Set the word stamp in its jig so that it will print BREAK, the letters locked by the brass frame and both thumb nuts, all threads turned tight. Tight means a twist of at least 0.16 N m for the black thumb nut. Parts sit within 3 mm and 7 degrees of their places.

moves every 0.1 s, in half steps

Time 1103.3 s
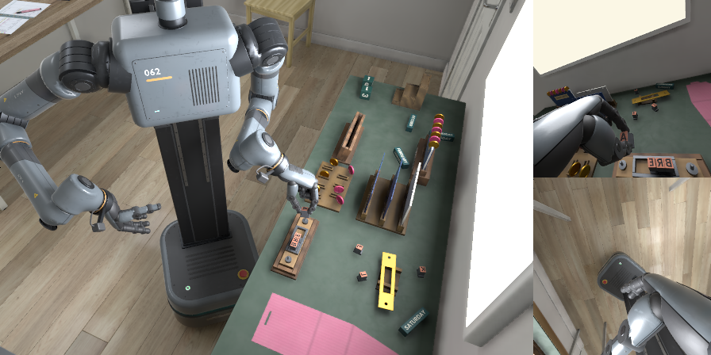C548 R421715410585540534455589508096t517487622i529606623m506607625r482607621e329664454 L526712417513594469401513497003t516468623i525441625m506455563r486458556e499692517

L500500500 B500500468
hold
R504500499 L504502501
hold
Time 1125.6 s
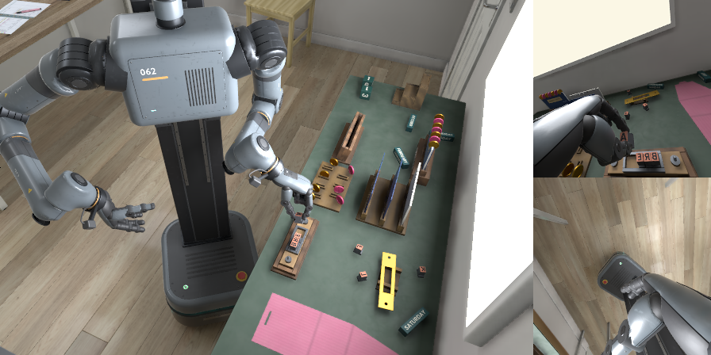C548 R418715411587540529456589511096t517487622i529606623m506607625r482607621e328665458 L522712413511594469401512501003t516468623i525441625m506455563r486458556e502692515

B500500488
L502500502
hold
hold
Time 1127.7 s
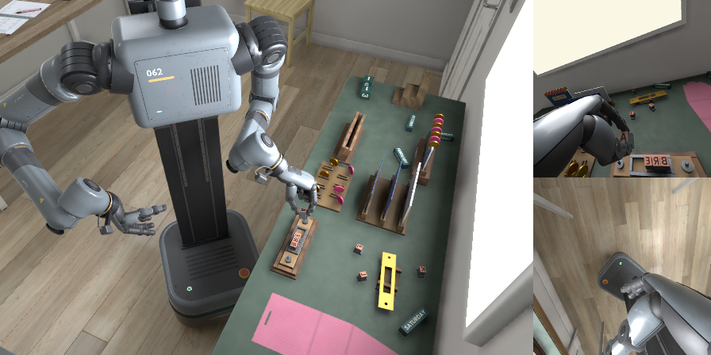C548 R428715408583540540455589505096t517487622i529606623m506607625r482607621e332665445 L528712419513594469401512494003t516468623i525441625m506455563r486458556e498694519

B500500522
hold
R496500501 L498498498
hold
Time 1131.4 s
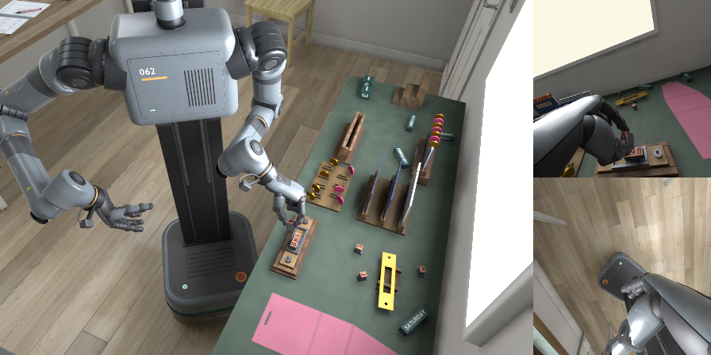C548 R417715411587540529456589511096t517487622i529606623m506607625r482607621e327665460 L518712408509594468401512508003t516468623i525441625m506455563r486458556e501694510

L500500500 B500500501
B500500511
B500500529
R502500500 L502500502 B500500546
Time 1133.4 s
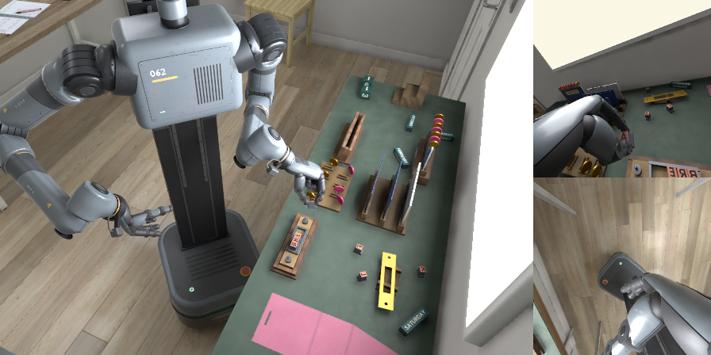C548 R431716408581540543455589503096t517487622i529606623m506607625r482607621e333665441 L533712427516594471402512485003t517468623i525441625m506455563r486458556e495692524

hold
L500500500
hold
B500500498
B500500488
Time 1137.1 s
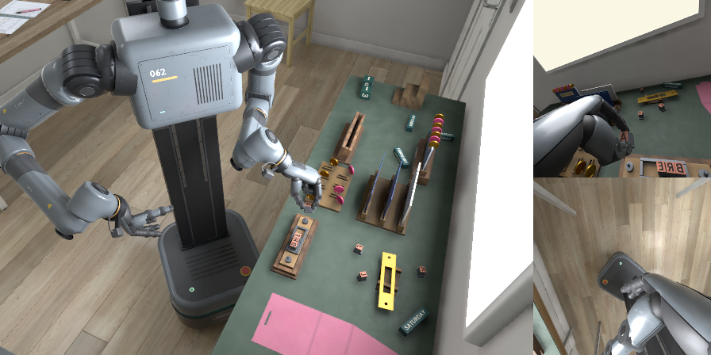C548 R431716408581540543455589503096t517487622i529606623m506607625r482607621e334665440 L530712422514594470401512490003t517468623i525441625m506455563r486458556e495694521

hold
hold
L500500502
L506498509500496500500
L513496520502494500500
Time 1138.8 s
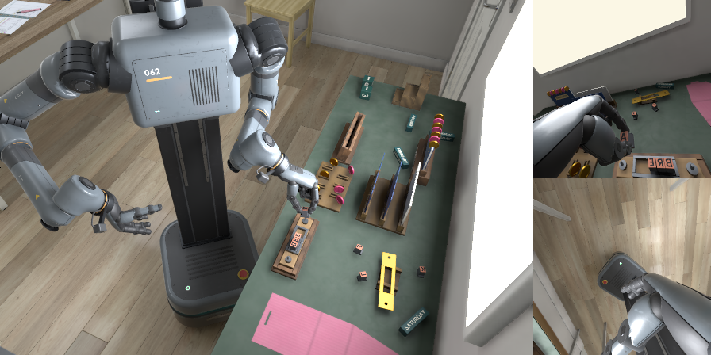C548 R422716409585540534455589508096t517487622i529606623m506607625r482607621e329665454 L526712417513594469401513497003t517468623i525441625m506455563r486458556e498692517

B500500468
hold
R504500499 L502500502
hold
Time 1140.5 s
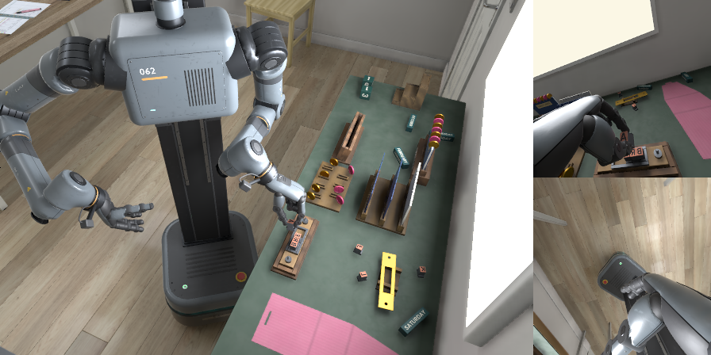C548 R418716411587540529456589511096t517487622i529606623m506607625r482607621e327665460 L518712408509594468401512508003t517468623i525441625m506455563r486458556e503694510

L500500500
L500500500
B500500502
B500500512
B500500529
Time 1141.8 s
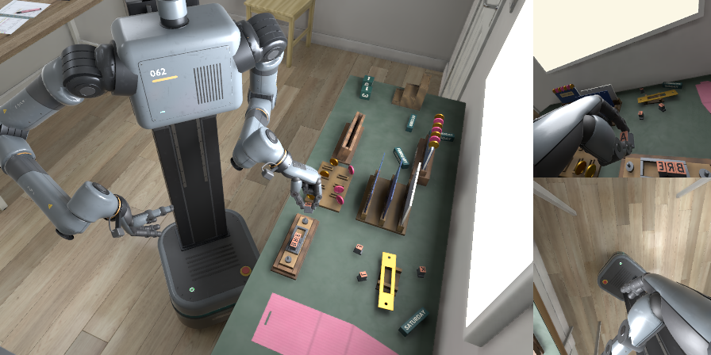C548 R431716408581540544455589503096t517487622i529606623m506607625r482607621e334665440 L530712422514594470401512490003t517468623i525441625m506455563r486458556e497694520

hold
hold
hold
L500500502
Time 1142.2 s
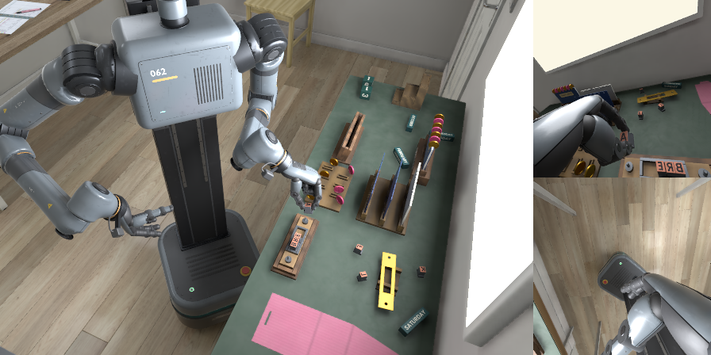C548 R431716408581540543455589503096t517487622i529606623m506607625r482607621e334665441 L530712422514594470401512491003t517468623i525441625m506455563r486458556e497694520

L507498511500496500500
L513496520500494500500
L516498523500492500500
L516502523500492498500
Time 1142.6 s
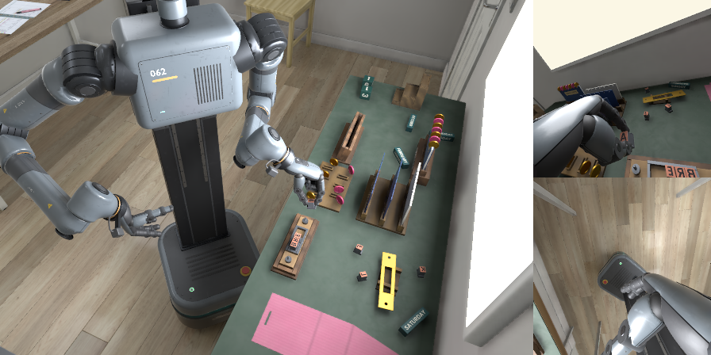C548 R431716408581540543455589503096t517487622i529606623m506607625r482607621e334665441 L533712426516594471402512486003t517468623i525441625m506455563r486458556e497693523

L509502514
hold
hold
hold
B500500495
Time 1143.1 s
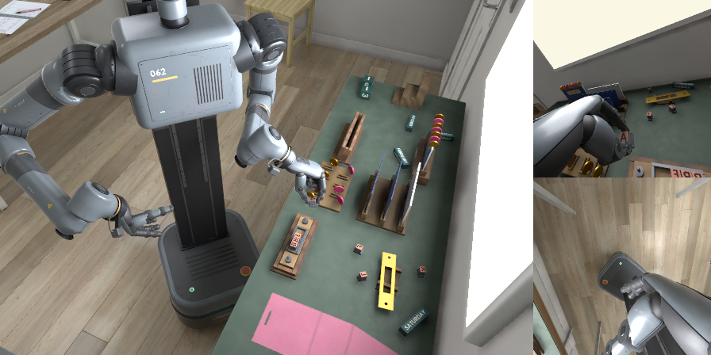C548 R431716408581540543455589503096t517487622i529606623m506607625r482607621e334665440 L534712427517594471402513485003t517468623i525441625m506455563r486458556e496692524

B500500480
B500500461
R498500500 L498500498 B500500449
R496500501 B500500449
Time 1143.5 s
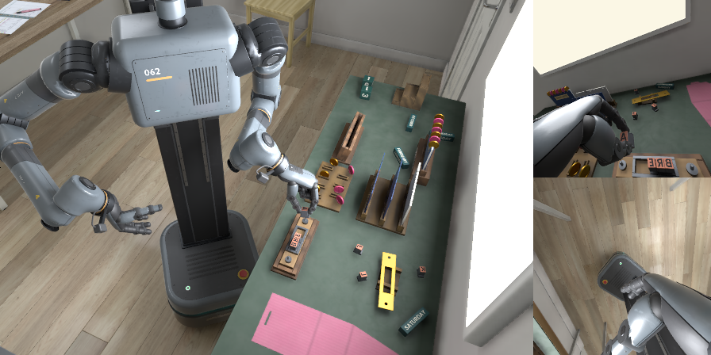C548 R422716409585540534455589508096t517487622i529606623m506607625r482607621e330665451 L526712417513594469401513497003t517468623i525441625m506455563r486458556e500692519

B500500460
B500500478
R504500499 L502500502
hold
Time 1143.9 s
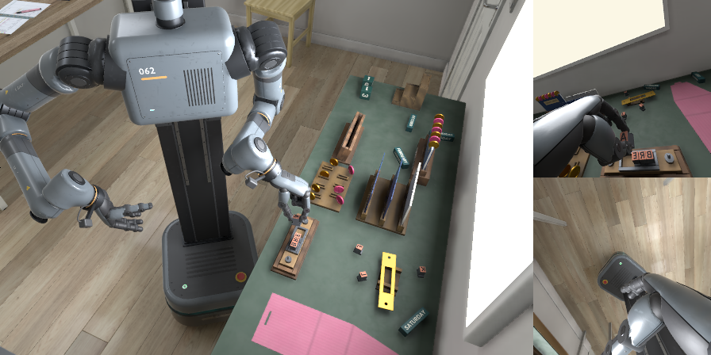C548 R417716411587540528456589511096t517487622i529606623m506607625r482607621e327665461 L522712412511594469401513503003t517468623i525441625m506455563r486458556e503692513

hold
hold
hold
hold
L500500498
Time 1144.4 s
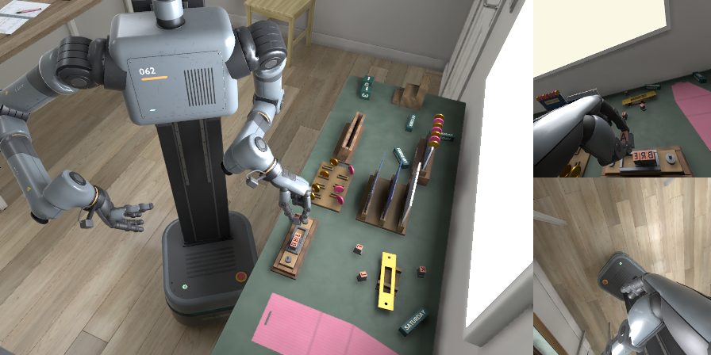C548 R417716411587540529456589511096t517487622i529606623m506607625r482607621e327665460 L522712412511594468401513502003t517468623i525441625m506455563r486458556e502692514

L492498492500504502500
L484496483502506502500
L481498480500508500500
L483502479498508500500
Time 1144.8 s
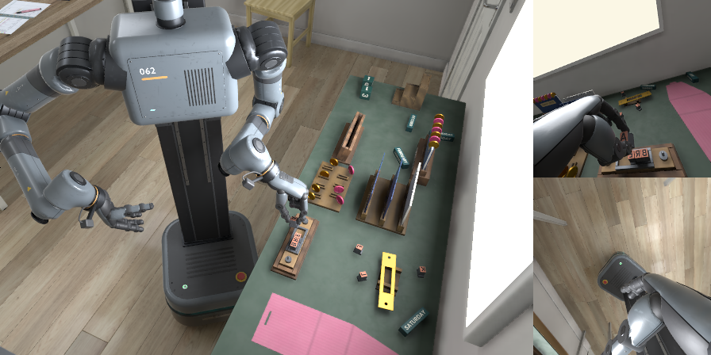C548 R418716411587540529456589511096t517487622i529606623m506607625r482607621e327665460 L519711409510594469401512506003t517468623i525441625m506455563r486458556e502693511

L491504488
L497502497
hold
hold
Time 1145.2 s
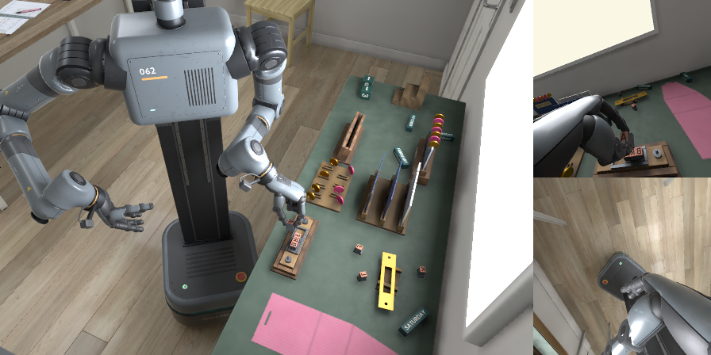C548 R418716411587540529456589511096t517487622i529606623m506607625r482607621e327665460 L518712408509594468401512508003t517468623i525441625m506455563r486458556e502694510

B500500505
B500500520
B500500539
L502500502 B500500551
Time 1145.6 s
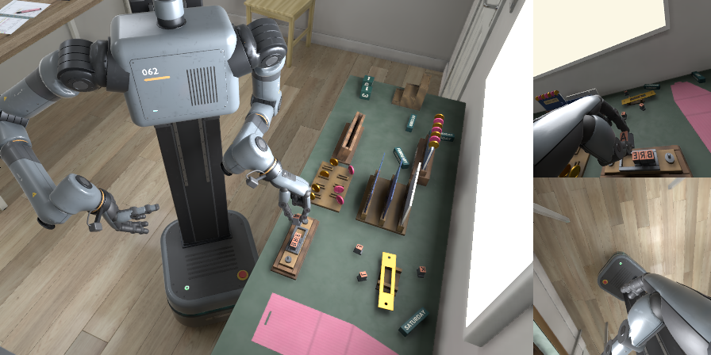C548 R423716409585540535455589508096t517487622i529606623m506607625r482607621e329665454 L523712414511594469401512500003t517468623i525441625m506455563r486458556e501694514

R504500499 B500500551
B500500540
B500500522
hold
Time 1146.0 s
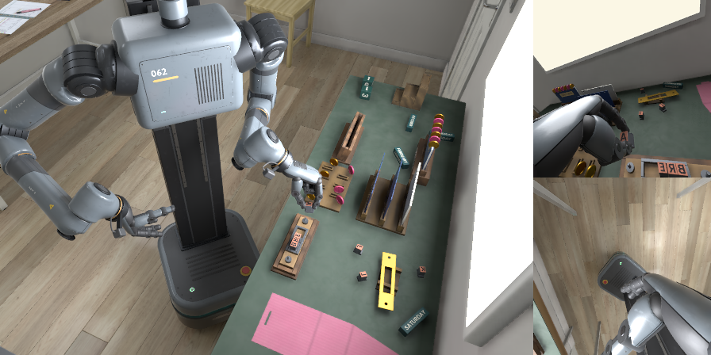C548 R432716408581540544454589503096t517487622i529606623m506607625r482607621e334665440 L531712423514594470401512490003t517468623i525441625m506455563r486458556e497694521

R496500501 L498498498
hold
hold
hold
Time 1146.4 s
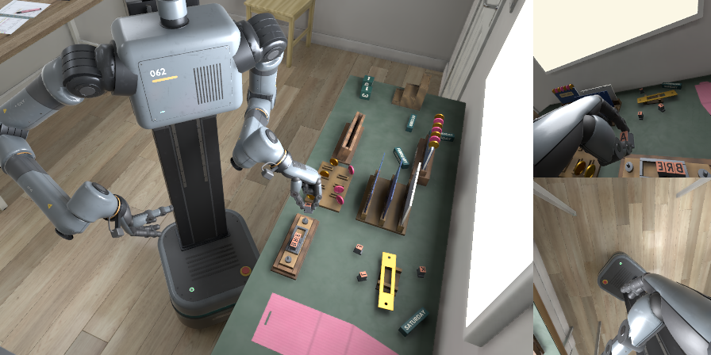C548 R431716408581540543455589503096t517487622i529606623m506607625r482607621e334665441 L530712422514594470401512491003t517468623i525441625m506455563r486458556e497694521

hold
L500500502
L506498509500496500500
L513496520502494500500
L516500523502492500500
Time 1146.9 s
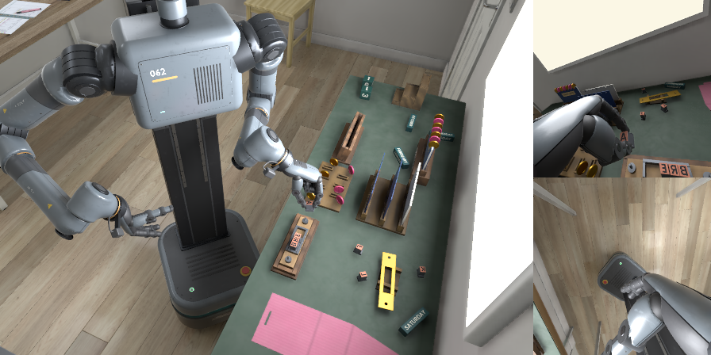C548 R431716408581540543455589503096t517487622i529606623m506607625r482607621e333665441 L531711424515594471401512488003t517468623i525441625m506455563r486458556e496693522

L516504523500492498500
L509502514
hold
hold
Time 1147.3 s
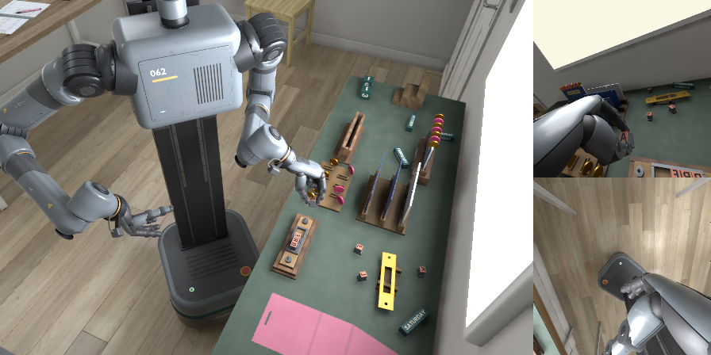C548 R431716408581540543455589503096t517487622i529606623m506607625r482607621e334665441 L534712427517594471402513485003t517468623i525441625m506455563r486458556e496692524

hold
B500500495
B500500480
L498500500 B500500461
R498500500 B500500449
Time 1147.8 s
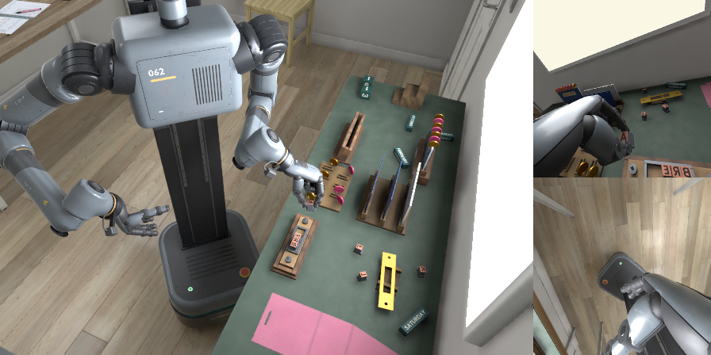C548 R427716408583540539455589506096t517487622i529606623m506607625r482607621e331665446 L531712422515594470401513490003t517468623i525441625m506455563r486458556e498692521

R496500501 B500500449
B500500460
B500500478
R504500499
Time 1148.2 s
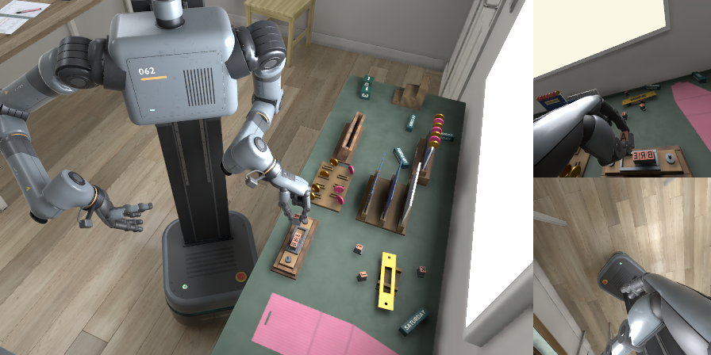C548 R417716411587540528456589511096t517487622i529606623m506607625r482607621e327664461 L521712412512594469401513503003t517468623i525441625m506455563r486458556e502692514

hold
L502500500
hold
hold
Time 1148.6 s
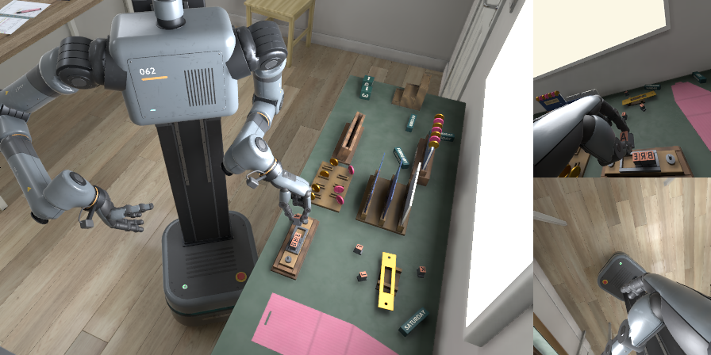C548 R417716411587540529456589511096t517487622i529606623m506607625r482607621e327665460 L522712412511594469401513502003t517468623i525441625m506455563r486458556e502692514

hold
L500500498
L492498492500504502500
L484496483500506502500
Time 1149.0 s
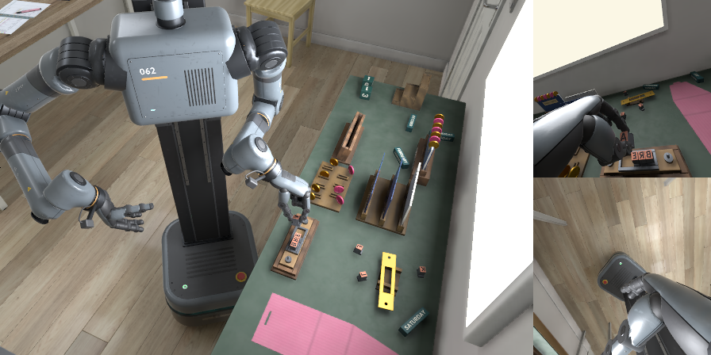C548 R418716411587540529456589511096t517487622i529606623m506607625r482607621e327665460 L521711411510594469401512504003t517468623i525441625m506455563r486458556e502692513

L481500480500506500500
L483502479500508500500
L489502488
hold
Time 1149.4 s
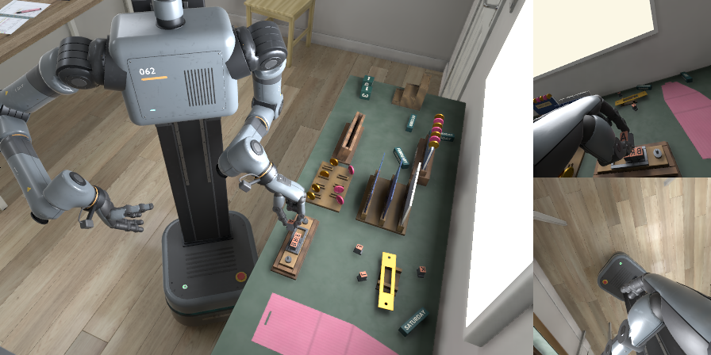C548 R417716411587540529456589511096t517487622i529606623m506607625r482607621e327665460 L518712407509594468401512508003t517468623i525441625m506455563r486458556e501694510

L500500500498500500500
hold
hold
B500500501
B500500511
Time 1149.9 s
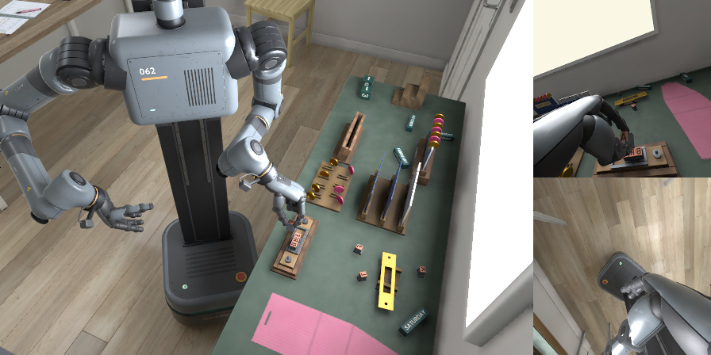C548 R417716411587540529456589511096t517487622i529606623m506607625r482607621e327665460 L518712407509594468401512508003t517468623i525441625m506455563r486458556e501694510

B500500529
R502500500 L502500502 B500500546
B500500553
B500500547
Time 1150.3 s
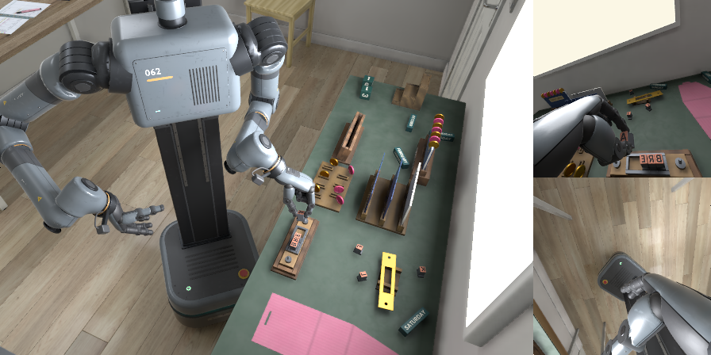C548 R426716408583540539455589506096t517487622i529606623m506607625r482607621e331665447 L527712417513594469401512496003t517468623i525441625m506455563r486458556e498694517

B500500532
hold
R496500501
L498500498
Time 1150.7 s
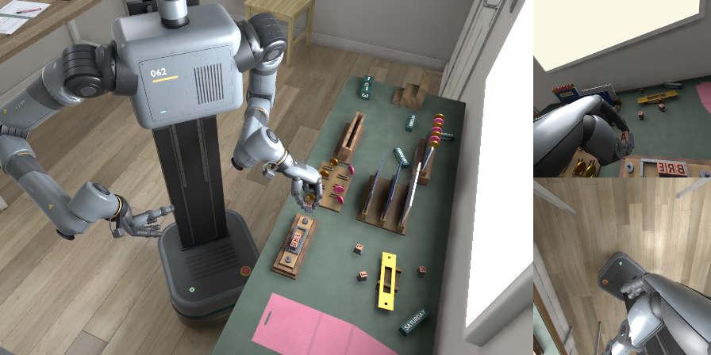C548 R431716408581540544455589503096t517487622i529606623m506607625r482607621e334665440 L530712422514594470401512491003t517468623i525441625m506455563r486458556e496694521

hold
hold
hold
hold
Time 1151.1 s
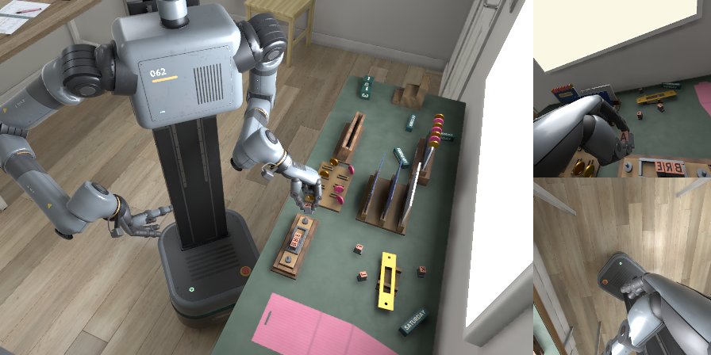C548 R430716408581540543455589503096t517487622i529606623m506607625r482607621e333665441 L530712422514594470401512491003t517468623i525441625m506455563r486458556e496694520

L500500502
L507498511502496500500
L513496520502494500500
L516498523500492500500
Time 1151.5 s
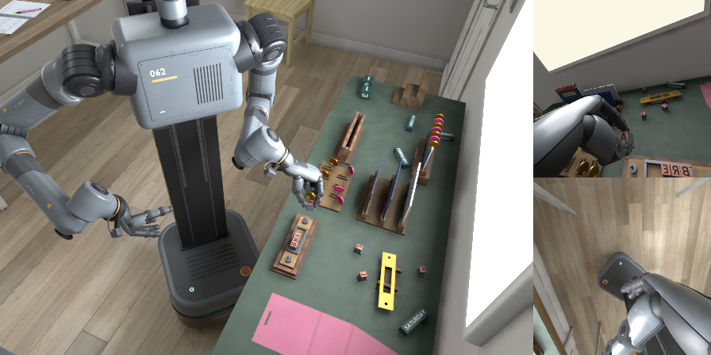C548 R430716408581540543455589503096t517487622i529606623m506607625r482607621e333665441 L532711425515594471401512488003t517468623i525441625m506455563r486458556e496693521

L516502523500492500500
L509502514
hold
hold
L500500500
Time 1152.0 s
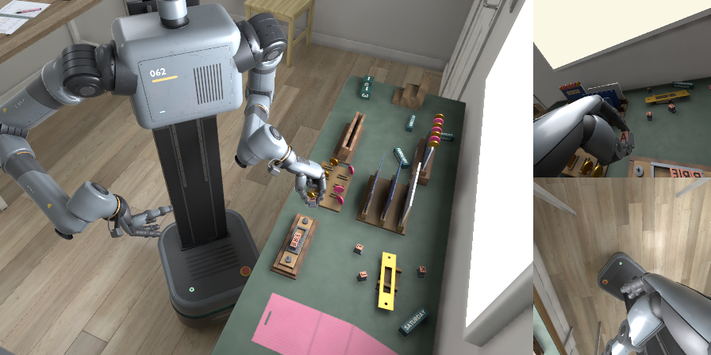C548 R430716408581540543455589503096t517487622i529606623m506607625r482607621e333665441 L534712427516594471402512485003t517468623i525441625m506455563r486458556e495692524

B500500498
B500500488
B500500471
R498500500 B500500455
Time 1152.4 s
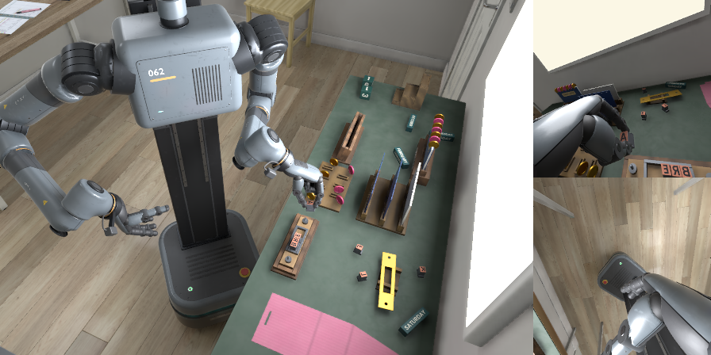C548 R427716409583540539455589506096t517487622i529606623m506607625r482607621e332665445 L531712422514594470401512491003t517468623i525441625m506455563r486458556e496692522

L498500498 B500500448
B500500453
B500500468
L502500502
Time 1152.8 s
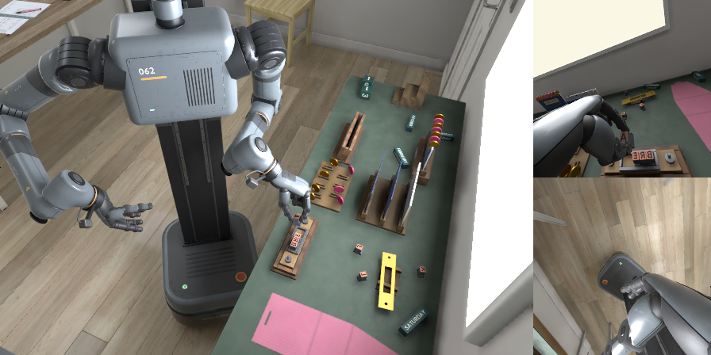C548 R416716411587540528456589511096t517487622i529606623m506607625r482607621e327664460 L521712411511594469401512503003t517468623i525441625m506455563r486458556e501692514

R504500499
L502500502
hold
hold
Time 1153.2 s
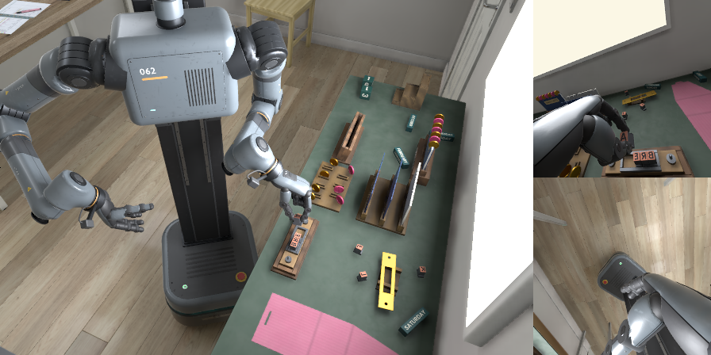C548 R418716411587540529456589511096t517487622i529606623m506607625r482607621e327665460 L522712412511594469401512502003t517468623i525441625m506455563r486458556e501692514

hold
hold
L500500498
L492498492500504500500
L484496483500506500500
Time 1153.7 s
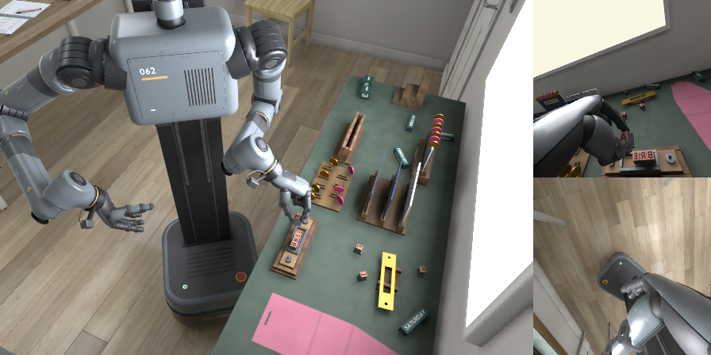C548 R418716411587540529456589511096t517487622i529606623m506607625r482607621e327665460 L522712411511594469401512503003t517468623i525441625m506455563r486458556e501692513

L481500480500508500500
L481502480500508500500
L489502488
hold
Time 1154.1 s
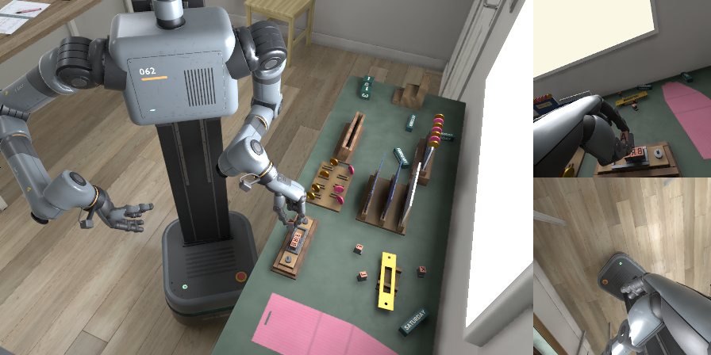C548 R417716411587540529456589511096t517487622i529606623m506607625r482607621e327665460 L518712408509594469401512508003t517468623i525441625m506455563r486458556e501694510

L500500500
hold
B500500502
B500500512
B500500529
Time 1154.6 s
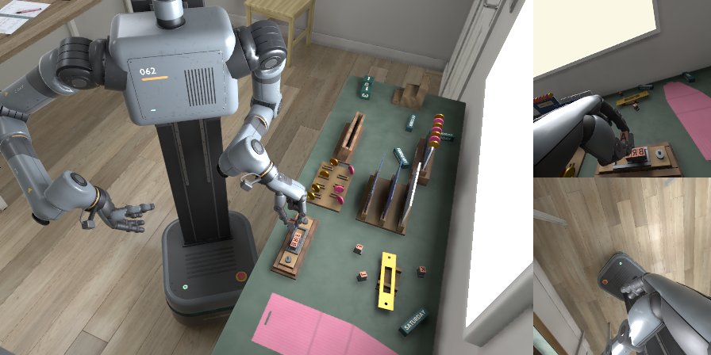C548 R419716410587540530456589510096t517487622i529606623m506607625r482607621e328665459 L519712409510594469401512506003t517468623i525441625m506455563r486458556e501694511

R502500500 B500500546
L502500502 B500500552
B500500547
B500500532
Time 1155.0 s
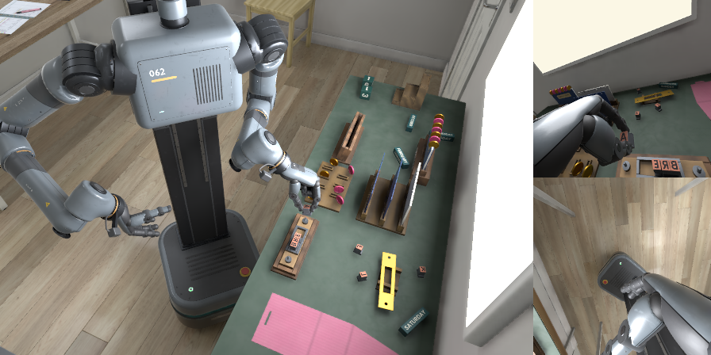C548 R430716408581540543455589503096t517487622i529606623m506607625r482607621e333665443 L530712422514594470401512491003t517468623i525441625m506455563r486458556e496694519

hold
L498500498
hold
hold
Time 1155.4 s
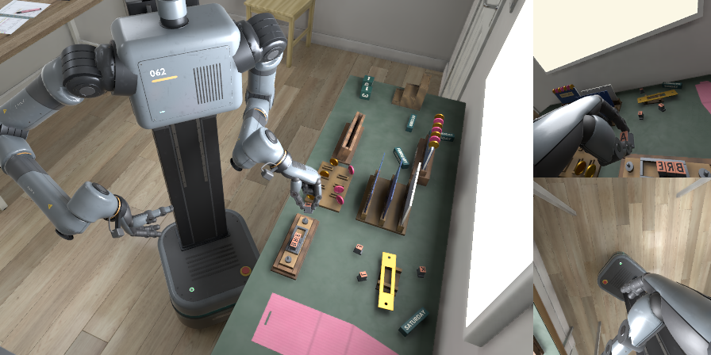C548 R431716408581540543455589503096t517487622i529606623m506607625r482607621e334665440 L530712422515594470401512491003t517468623i525441625m506455563r486458556e495694520

hold
hold
hold
L500500502
L507498511500496500500
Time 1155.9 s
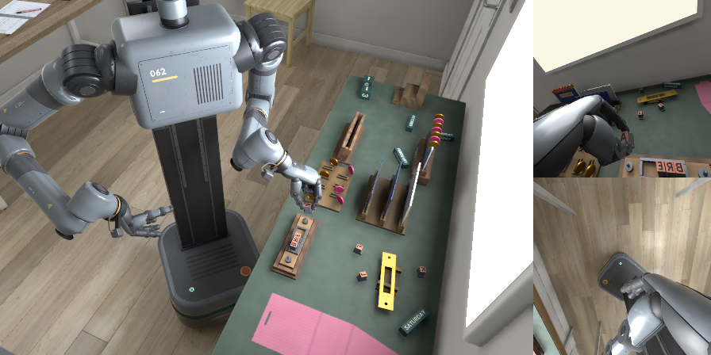C548 R431716408581540543455589503096t517487622i529606623m506607625r482607621e333665441 L530712422515594470401512491003t517468623i525441625m506455563r486458556e495694520

L513496520500494500500
L516498523500492500500
L516502523500492500500
L509502514
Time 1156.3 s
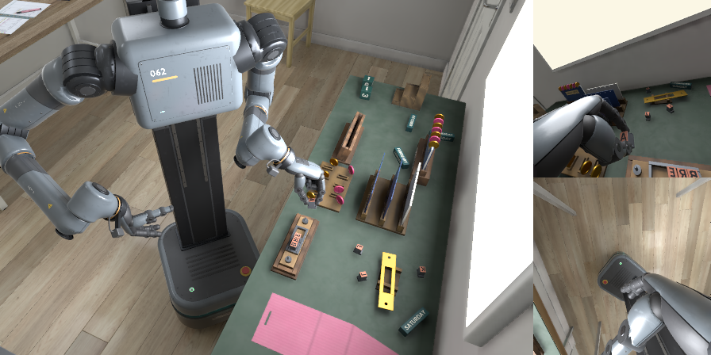C548 R431716408581540543455589503096t517487622i529606623m506607625r482607621e334665441 L533712427516594471402512485003t517468623i525441625m506455563r486458556e494692523

hold
hold
hold
B500500495
B500500480
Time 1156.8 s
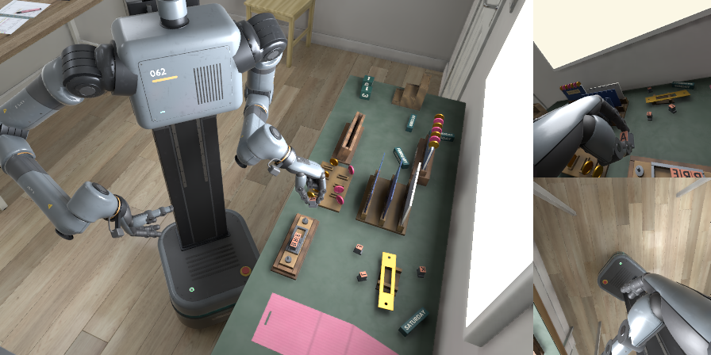C548 R431716408581540543455589503096t517487622i529606623m506607625r482607621e333665441 L534712427516594471402512485003t517468623i525441625m506455563r486458556e494692524

B500500461
R498500500 L498500498 B500500449
B500500449
R498500500 B500500460
